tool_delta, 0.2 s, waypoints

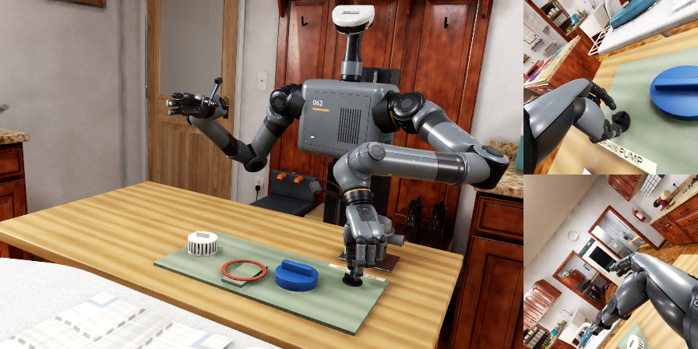R -181 118 1262, 33 -5 -94, -94 -8 -33, 96, tips 17 -13 122, 29 106 123, 6 107 125, -18 107 121. L 226 415 879, 0 100 -1, -23 0 97, 16, tips 17 -24 123, 26 -69 125, 6 -44 75, -13 -40 67. Base. Camera 455, 1 24 97, 100 -6 0

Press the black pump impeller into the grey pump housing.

L500500502500500500494t500496500i500504500m500500500r500500500 B500500500
